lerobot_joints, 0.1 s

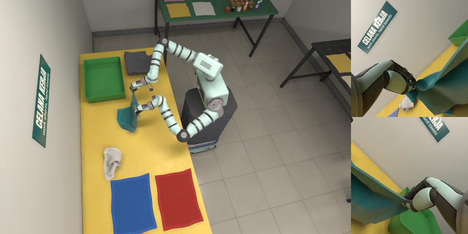R joints 118 54 -101 104 -158 75 -102, 643 -100 213, 40 -2 -92, 92 -5 40, 0, tips 13 32 104, 18 41 105, 3 40 106. L joints 79 45 -50 106 54 -103 102, 641 105 214, 46 3 -89, -89 -5 -46, 0, tips 11 -34 104, 18 -45 104, 3 -45 107. Torso joints 183. Base. Camera 671 890 1532, -20 -46 -87, -97 24 9
{"right_j1.pos": 118.2, "right_j2.pos": 53.8, "right_j3.pos": -100.9, "right_j4.pos": 103.8, "right_j5.pos": -157.6, "right_j6.pos": 75.5, "right_j7.pos": -102.5, "right_grip.pos": 0, "right_thumb_x.pos": 12.9, "right_thumb_y.pos": 32.2, "right_thumb_z.pos": 104.1, "right_index_x.pos": 18.5, "right_index_y.pos": 40.9, "right_index_z.pos": 105.1, "right_middle_x.pos": 3.2, "right_middle_y.pos": 39.7, "right_middle_z.pos": 106.2, "left_j1.pos": 79.2, "left_j2.pos": 45.1, "left_j3.pos": -49.7, "left_j4.pos": 106.0, "left_j5.pos": 53.5, "left_j6.pos": -103.5, "left_j7.pos": 101.6, "left_grip.pos": 0, "left_thumb_x.pos": 11.2, "left_thumb_y.pos": -33.7, "left_thumb_z.pos": 103.9, "left_index_x.pos": 18.0, "left_index_y.pos": -45.2, "left_index_z.pos": 104.5, "left_middle_x.pos": 3.1, "left_middle_y.pos": -44.5, "left_middle_z.pos": 106.6, "t1.pos": 183.1, "forward.pos": 0.0, "left.pos": 0.0, "turn_left.pos": 0.0}

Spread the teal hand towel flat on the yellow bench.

{"right_j1.pos": 117.7, "right_j2.pos": 53.9, "right_j3.pos": -101.8, "right_j4.pos": 107.4, "right_j5.pos": -159.2, "right_j6.pos": 78.1, "right_j7.pos": -100.2, "right_grip.pos": 0, "right_thumb_x.pos": 19.4, "right_thumb_y.pos": 72.4, "right_thumb_z.pos": 76.4, "right_index_x.pos": 12.4, "right_index_y.pos": 11.3, "right_index_z.pos": 85.3, "right_middle_x.pos": 5.0, "right_middle_y.pos": 24.0, "right_middle_z.pos": 94.9, "left_j1.pos": 76.5, "left_j2.pos": 45.4, "left_j3.pos": -49.9, "left_j4.pos": 109.9, "left_j5.pos": 53.8, "left_j6.pos": -106.2, "left_j7.pos": 104.3, "left_grip.pos": 0, "left_thumb_x.pos": 19.5, "left_thumb_y.pos": -73.1, "left_thumb_z.pos": 76.2, "left_index_x.pos": 16.2, "left_index_y.pos": -20.0, "left_index_z.pos": 89.2, "left_middle_x.pos": 4.7, "left_middle_y.pos": -26.4, "left_middle_z.pos": 95.1, "t1.pos": 183.1, "forward.pos": 0.0, "left.pos": 0.1, "turn_left.pos": 0.0}
